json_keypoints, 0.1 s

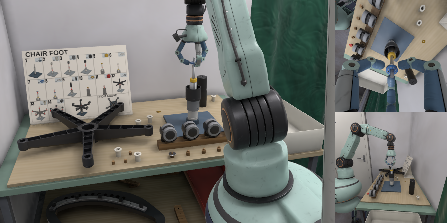R -71 -522 263, 0 0 -100, -2 -100 0, 32, tips 0 -24 132, 21 12 132, -21 12 133. Base. Camera 294 576 581, -21 -89 -40, -97 24 -2
{"arm": {"points": [-70.4, -521.8, 383.1, -70.2, -495.6, 263.2, -71.3, -547.6, 263.1], "thumb": [0.0, -23.9, 132.1], "index": [20.6, 12.4, 132.4], "middle": [-20.7, 12.1, 132.8]}, "base": [0.0, 0.0, 0.000]}

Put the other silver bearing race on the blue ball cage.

{"arm": {"points": [-70.4, -521.8, 393.1, -70.2, -495.5, 273.2, -71.3, -547.7, 273.1], "thumb": [0.0, -23.2, 132.1], "index": [20.2, 12.0, 132.1], "middle": [-21.0, 12.0, 132.8]}, "base": [0.2, 0.2, 0.000]}
